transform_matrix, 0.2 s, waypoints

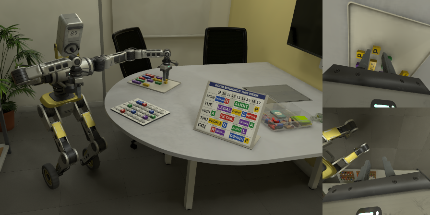R 329 -98 172, 0 0 -100, 97 -25 0, 35. L 211 742 48, -1 0 -100, 24 -97 0, 33. Base. Camera 1829 -867 896, -64 63 -44, 68 73 4
right matrix: 0.246 0.969 0.002 0.329 0.969 -0.246 0.002 -0.098 0.003 0.001 -1.000 0.172; gripper: 0.035
left matrix: 0.971 0.238 -0.005 0.211 0.238 -0.971 0.001 0.742 -0.005 -0.002 -1.000 0.048; gripper: 0.033
base: 0.000 0.000 0.000

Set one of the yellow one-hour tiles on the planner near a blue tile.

right matrix: 0.253 0.967 -0.001 0.330 0.967 -0.253 0.001 -0.097 0.001 -0.001 -1.000 0.172
left matrix: 0.971 0.239 -0.005 0.211 0.239 -0.971 0.001 0.742 -0.005 -0.002 -1.000 0.038
